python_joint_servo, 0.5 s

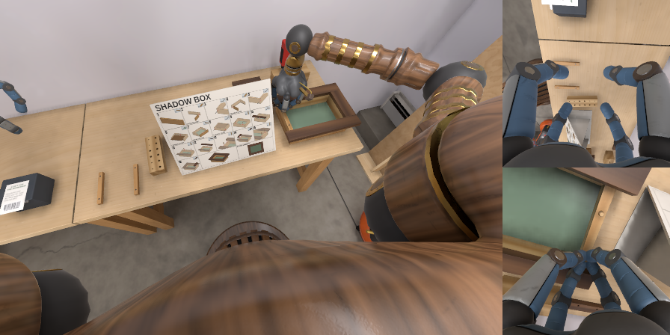R joints 61 78 -96 110 77 -89 -14, 630 -311 98, 0 0 -100, 44 90 0, 2, tips 0 -11 179, 10 0 179, 0 11 179, -12 0 179. L joints 80 96 -82 101 98 -97 -110, 595 561 324, 0 0 -100, 67 75 0, 86, tips 0 53 179, 53 0 178, 0 -53 179, -53 0 179. Torso joints 321. Base. Camera 95 -15 743, 41 -11 -91, -26 -97 0
right.servo_j([1.060, 1.360, -1.670, 1.918, 1.338, -1.549, -0.244])
right.gripper.move(0.002)
right.move_thumb(0.000, -0.011, 0.179)
right.move_index(0.010, 0.000, 0.179)
right.move_middle(0.000, 0.011, 0.179)
right.move_ring(-0.012, 0.000, 0.179)
left.servo_j([1.404, 1.681, -1.424, 1.761, 1.707, -1.690, -1.926])
left.gripper.move(0.086)
left.move_thumb(0.000, 0.053, 0.179)
left.move_index(0.053, 0.000, 0.178)
left.move_middle(0.000, -0.053, 0.179)
left.move_ring(-0.053, 0.000, 0.179)
torso.move(0.321)
base.move(0.000, 0.000, 0.000)

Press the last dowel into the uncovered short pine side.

right.servo_j([1.061, 1.356, -1.674, 1.916, 1.333, -1.546, -0.245])
right.gripper.move(0.000)
right.move_thumb(0.000, -0.007, 0.177)
right.move_index(0.005, 0.000, 0.175)
right.move_middle(0.000, 0.005, 0.175)
right.move_ring(-0.005, 0.000, 0.175)
left.gripper.move(0.087)
